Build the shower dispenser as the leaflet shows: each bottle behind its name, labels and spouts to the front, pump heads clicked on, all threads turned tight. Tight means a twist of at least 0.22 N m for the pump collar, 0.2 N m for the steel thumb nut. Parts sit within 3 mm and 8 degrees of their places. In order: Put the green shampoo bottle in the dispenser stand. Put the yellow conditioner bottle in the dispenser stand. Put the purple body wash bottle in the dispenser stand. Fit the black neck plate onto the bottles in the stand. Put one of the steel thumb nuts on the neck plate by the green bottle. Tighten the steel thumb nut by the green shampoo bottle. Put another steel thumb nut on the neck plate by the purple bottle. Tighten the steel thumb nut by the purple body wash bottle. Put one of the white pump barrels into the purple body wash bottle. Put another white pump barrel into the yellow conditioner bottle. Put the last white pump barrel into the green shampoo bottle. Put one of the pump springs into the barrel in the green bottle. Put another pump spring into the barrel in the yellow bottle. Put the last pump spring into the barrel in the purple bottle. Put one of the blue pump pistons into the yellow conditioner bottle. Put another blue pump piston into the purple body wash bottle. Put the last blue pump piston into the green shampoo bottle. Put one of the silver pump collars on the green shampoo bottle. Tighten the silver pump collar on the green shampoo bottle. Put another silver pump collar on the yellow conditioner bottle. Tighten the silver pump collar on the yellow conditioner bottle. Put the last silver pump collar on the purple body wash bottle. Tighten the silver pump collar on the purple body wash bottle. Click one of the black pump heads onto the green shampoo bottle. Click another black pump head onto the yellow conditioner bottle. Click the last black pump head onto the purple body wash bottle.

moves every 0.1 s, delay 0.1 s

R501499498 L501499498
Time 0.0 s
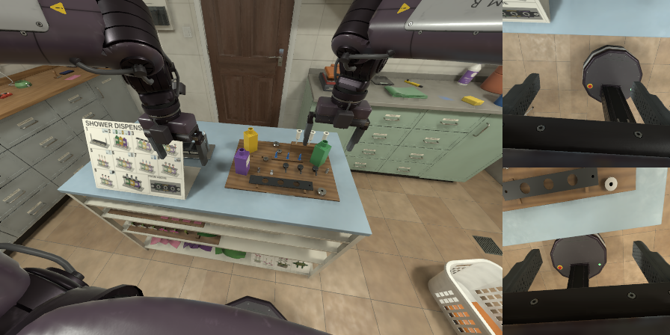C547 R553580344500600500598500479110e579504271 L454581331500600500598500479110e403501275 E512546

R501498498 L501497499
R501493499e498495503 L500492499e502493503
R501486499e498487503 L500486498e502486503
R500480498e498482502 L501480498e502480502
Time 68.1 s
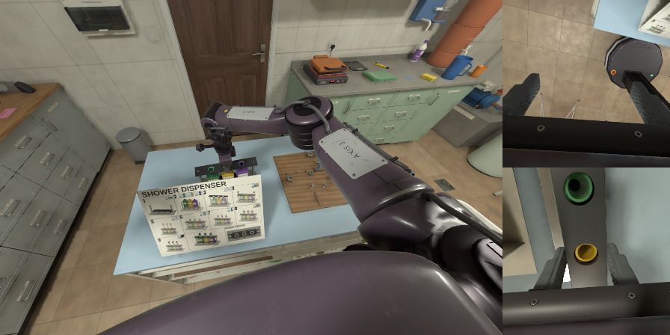C552 R471654369498600509477490597047e532559323 L364579259500600500595500530110e399500191 E483552

R503501497492500498500
R502502497495500499500
R501503498
R502499498
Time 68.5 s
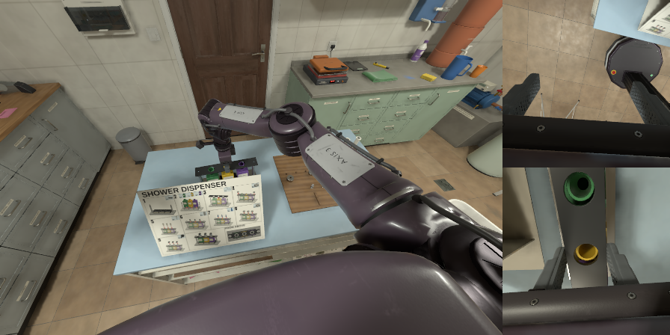C552 R471654369500600500477500597047e524561320 L364579259500600500595500530110e399500191 E483552

hold
hold
hold
hold
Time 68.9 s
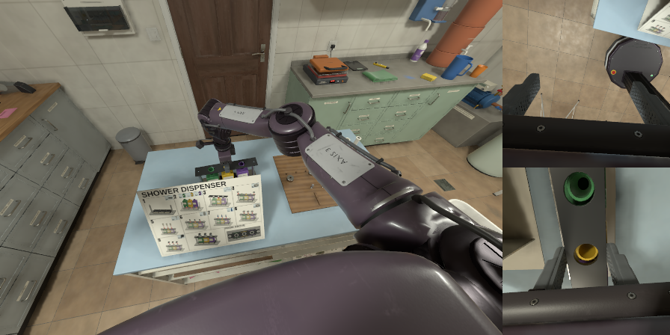C552 R471654368500600500477500597047e523561320 L364579259500600500595500530110e399500191 E483552

hold
R502496498
R502494498
R502493498
R502493498
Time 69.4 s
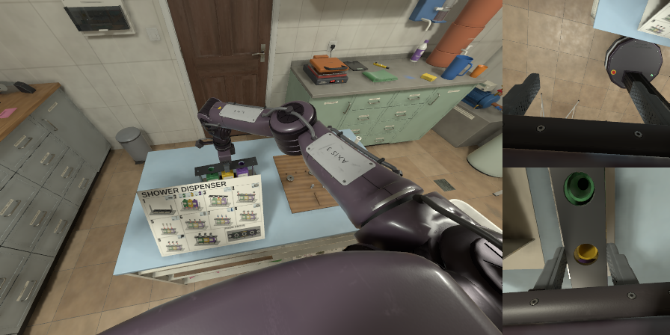C552 R471653368500600500477500597047e524560320 L364579259500600500595500530110e399500191 E483552

R502493498
R503493498
R503495498
hold
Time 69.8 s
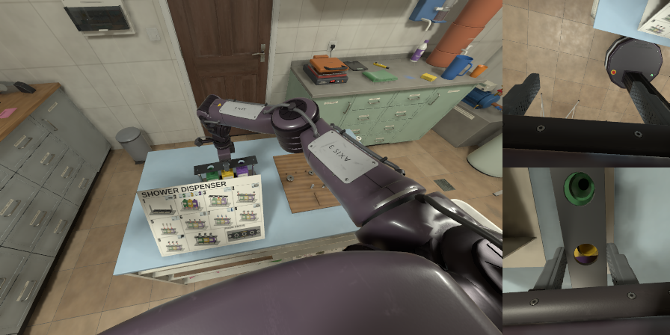C552 R471651368500600500477500597047e525558321 L364579259500600500595500530110e399500191 E483552

hold
hold
R502501498502500500500
R502502498503500500500
R502503498503500501500
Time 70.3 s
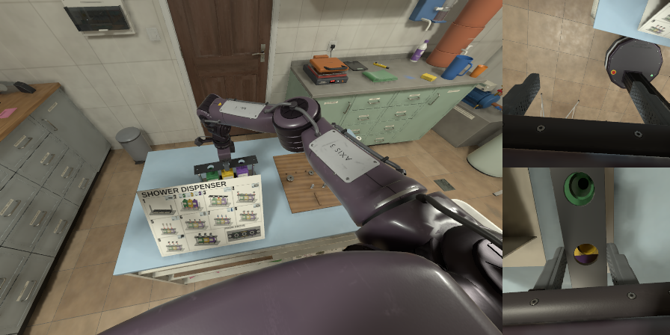C552 R471651368500600501477499597047e526558321 L364579259500600500595500530110e399500191 E483552

R502503498504500502500
R502503498504500501500
R502502499504500501500
R501502499507500502500
